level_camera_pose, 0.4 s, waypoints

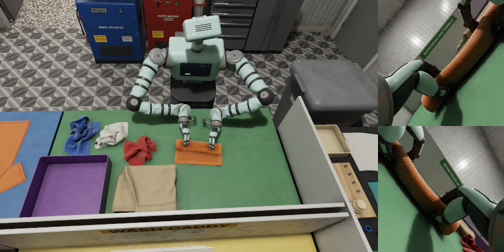R 36 1126 676, -3 75 -66, 12 -65 -75, 16, tips 13 28 103, 17 56 105, 3 58 105. L 184 1127 659, -4 75 -66, 20 65 73, 17, tips 13 -28 103, 18 -56 105, 3 -58 105. Base. Camera 1953, 4 81 58, 100 -5 0
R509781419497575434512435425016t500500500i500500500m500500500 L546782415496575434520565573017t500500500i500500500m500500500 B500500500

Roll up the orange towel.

R509781419497577436512437424000t500505499i500495499m500497499 L546781415496577436520563575016i500501500m500501500
